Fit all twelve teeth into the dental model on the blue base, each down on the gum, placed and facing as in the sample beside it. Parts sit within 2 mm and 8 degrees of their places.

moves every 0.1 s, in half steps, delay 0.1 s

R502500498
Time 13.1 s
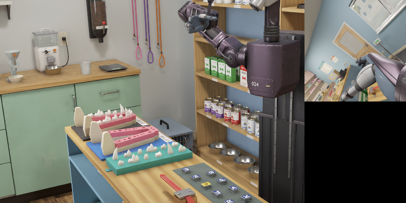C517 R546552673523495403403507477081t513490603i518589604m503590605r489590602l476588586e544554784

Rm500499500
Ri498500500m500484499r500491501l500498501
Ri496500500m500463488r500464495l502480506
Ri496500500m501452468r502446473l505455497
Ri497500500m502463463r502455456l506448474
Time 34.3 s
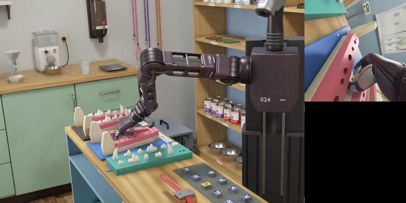C517 R462678708485588546405500469027t512512605i512567605m505537562r492534555l482533550e498586657

hold
hold
hold
hold
Rt500506500i500495500
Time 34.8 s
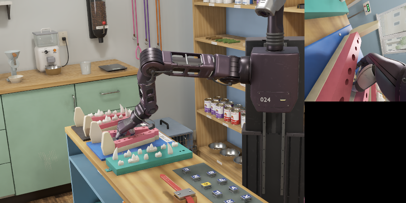C517 R463679708485588546405500469027t512512605i512567605m505537562r492534555l482533550e498586659

hold
Rt500506500i500495500
Rt500505500i500495500
Rt500504500i500495500
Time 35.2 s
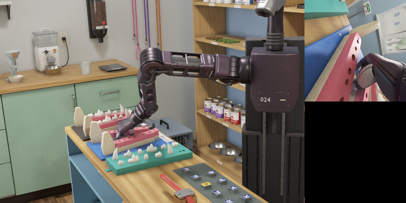C517 R463679708485588546405500469019t512518605i513562605m505537562r492534555l482533550e498586659

Rt500504500i500495500
Rt500501500i500499500
Rt501505499i501496499m500500498r500500499l500500499
R502494500m500500497r500500498l500500498
R502482500t501506499i501494499e502486502
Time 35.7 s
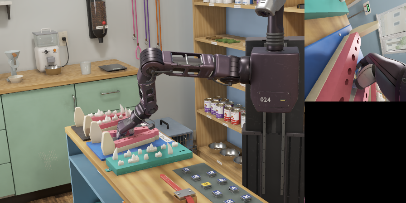C517 R463679708485588546405500469016t512520605i513560605m505537562r492534555l482533550e498586659

R502466498t500505499m500500497r500500498l500500498e506470504
R502450498r500500498l500500498e512452505
R504436498496500502500m500500498e517436515
R504422498486498503500e522426524
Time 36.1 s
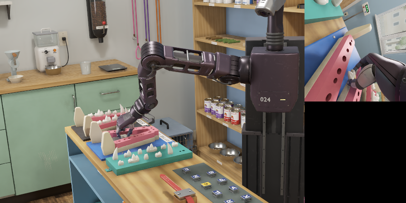C517 R462672708485588546405500469015t513520605i513559605m505537558r492534552l482533547e499580659

R510424501472494504500
R516436501455488507500
R520456500441484506500
R522476498432480501500
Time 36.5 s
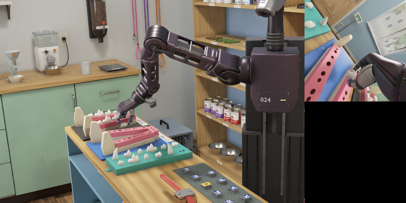C517 R464658707480595524407489465015t513520605i513559605m505537557r492534552l482533547e503567666

R520490498434478495500e497516596
R518496495440478491500e499524592
R516498495451478488500e504522581
R515500493457478485500e506526573
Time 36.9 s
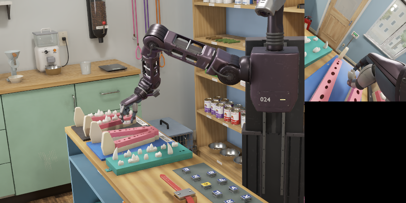C517 R468656705483596479412476459015t513520605i513559605m505537557r492534552l482533547e504568684

R512500495461480481500e505528563
R510502495464480477500e506532557
R511504493466482475500e509532561
R509506493468482471500e515530563
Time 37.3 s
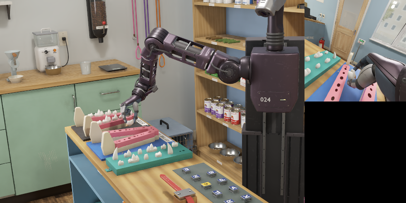C517 R470656704498590456414476454015t513520605i513559605m505537557r492534552l482533547e505572697

R509504493470484470500e519532566
R509506491472484468500e521538564
R509508491474486468500e523544562
R507510490478488468500e522550558
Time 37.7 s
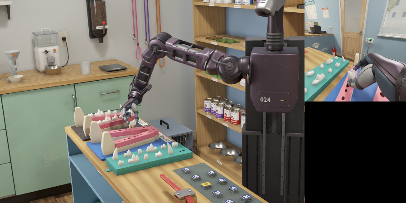C517 R473657702525574438416484448015t513520605i513559605m505537557r492534552l482533547e508578710

R507514492480490468500e522556552
R507514490482492471500e528560554
R507518490486492473500e534566555
R507520492488494477500e533570547
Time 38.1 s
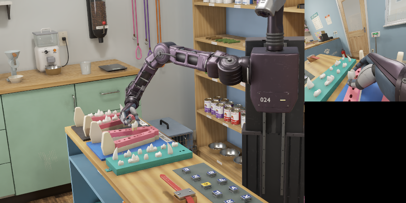C517 R474659701541560432417493444015t513520605i513559605m505537557r492534552l482533547e513589721

R504518494493496483500e524560532
R504512494497498492500e517536517
R502506496
hold
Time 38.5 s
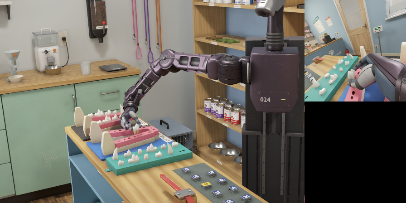C517 R475663700550550430419500442015t513520605i513559605m505537557r492534552l482533547e518599728

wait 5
R502498496
R502498494
hold
hold
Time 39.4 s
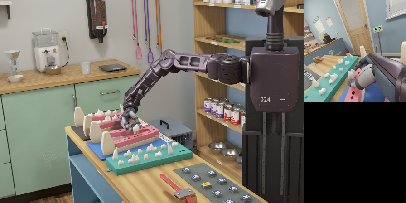C517 R475663700550550430419500442015t513520605i513559605m505537557r492534552l482533547e519600729

hold
R500500498500502500500t501506499i500495499r500501499
R498504500500504500500e504510506
R500506500e510518507
R502508498e510518507
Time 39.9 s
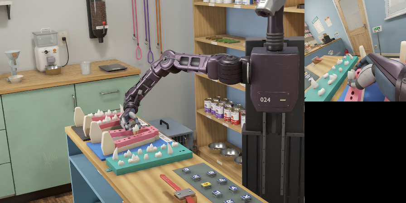C517 R475663700549550429418500443015t513520605i513559605m505537557r492534551l482533547e519600729

R502512498e508522505
R500518496e502528500
R500522496e508534503
R502522498e508534503
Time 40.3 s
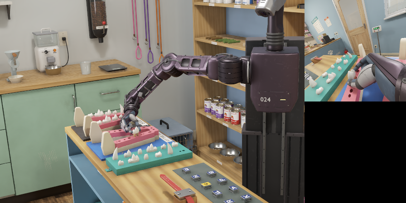C517 R475666700549550429418500443015t513520605i513559605m505537557r492535551l482533547e521604730

R502516498e504526500
Re500514498
hold
hold
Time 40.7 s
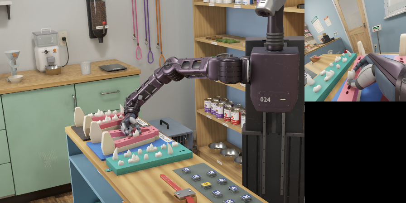C517 R475669700549550429418500443015t513520605i513559605m505537557r492535551l482533547e522609731

hold
R502500496t500503500i500497500
Rt500499500i500499500
Rt500498500i500502500
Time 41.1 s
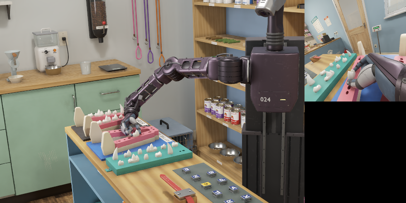C517 R475670700549550429418500443016t513520605i512559605m505537557r492535551l482533547e522609731

R502500498t500496500i500504500
Rt500493500i500508500m500500501r500500501l500500501
R502498496i500506500m500500503r500500502e504508502
R502488496t499496500i500503500m500500504e510500507
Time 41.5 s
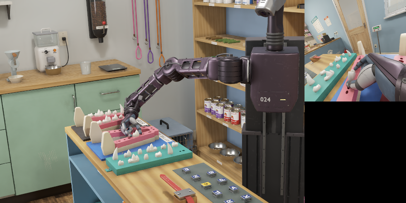C517 R475670700549550429418500443023t513515605i512564606m505537558r492535551l482533547e522609731

R502478496r500500502l500500501e509492509
R502466498m500500502l500500501e511482511
R502458498r500500502l500500501e513480513
R502454498t500501500m500500501l501500501
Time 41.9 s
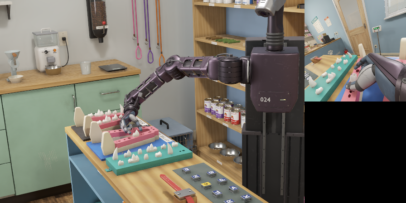C517 R475665700549550429418500443027t512512605i512566605m505537562r492535554l482533548e524607733

R502456498l501500501
R502472496r500499501
Rl500500501
hold
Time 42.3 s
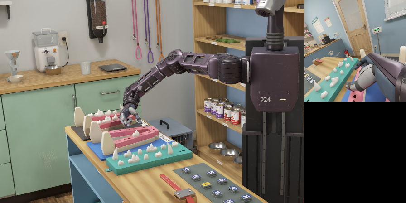C517 R475659700549551429418500443026t513513605i512566605m505537562r492534555l482533549e526602735

hold
hold
R499492488506492502500t500506500i500494500
R492486475511482509500
R483484457519468515500i500494500
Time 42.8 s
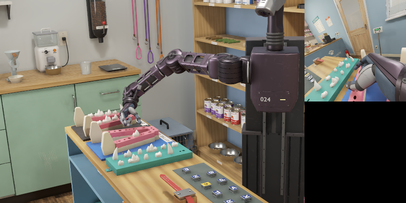C517 R474658699551552432420500441023t513515605i512563606m505537562r492534556l482533550e525601734

R477486440524456524500t500505499i500495499m500500499r500500499
R473486428528444532500t500502500i500499500m499500500r499500500
R474488420527438538500m500500501
R474488418525436540500t500499500m500500501
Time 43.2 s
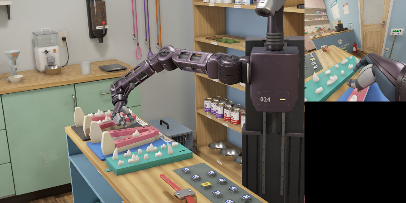C517 R470656689557571459442499418015t513520605i513559605m505537562r491534555l482533550e516595726

R476492420521436544500
R478494422515438545500r501500500
R478496422508438547500e471506456
R478500422502436548500e475514458
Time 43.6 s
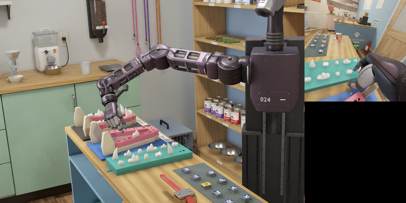C517 R464655675543590492482500402017t513519605i513560606m505537563r492534555l482533550e508591714

R478504426498436548500e477520460
R481510432495442546500
R483520438491446541500
R489546455492460531500
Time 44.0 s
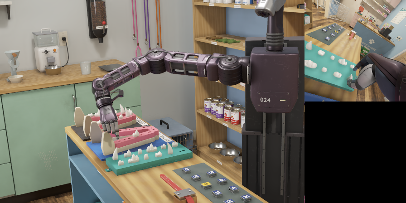C517 R459657661513599503525499403017t513519605i513560606m505537563r492534555l482533550e503594707

R492570469494474520500
R497576486497486510500
R500566494
R502548500
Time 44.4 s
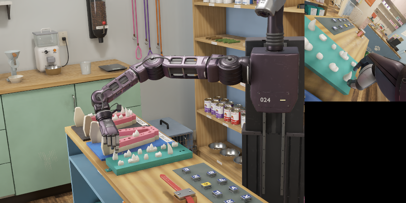C517 R456670656500600500541500409017t513519605i513560606m505537563r492534555l482533550e500599700

R504532500
R504516500
hold
hold
